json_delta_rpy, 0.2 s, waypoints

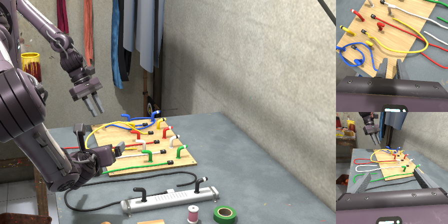R 329 -106 920, 39 89 -24, 91 -32 28, 110. L 373 316 860, 39 -37 -85, -86 -46 -19, 22. Base. Camera 199 -1145 1466, 27 88 -38, 96 -28 3

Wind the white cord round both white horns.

{"right": {"position": {"x": 0.6, "y": 0.2, "z": -0.1}, "rotation": {"roll": 0.1, "pitch": 0.0, "yaw": 0.0}}, "left": {"position": {"x": -4.3, "y": -15.0, "z": 5.3}, "rotation": {"roll": -1.5, "pitch": 1.0, "yaw": 7.5}, "grip": 0.24}, "base": {"forward": -0.2, "left": 0.0, "turn_left": 0.0}}
